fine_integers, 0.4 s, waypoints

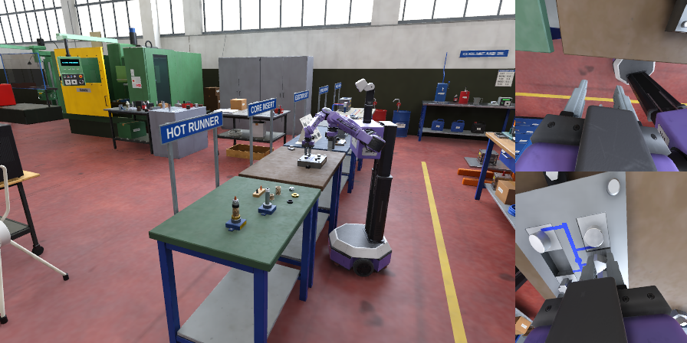R 487 -55 70, -1 0 -100, 95 -31 -1, 22. L 350 333 231, 0 0 -100, -41 -91 0, 50. Base. Camera 631 2432 763, 10 -94 -32, -99 -11 0
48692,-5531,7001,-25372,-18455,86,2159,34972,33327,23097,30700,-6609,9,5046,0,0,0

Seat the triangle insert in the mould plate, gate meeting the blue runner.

48705,-5510,6573,-25408,-18401,66,0,34958,33328,23112,30700,-6607,11,5046,10,0,3
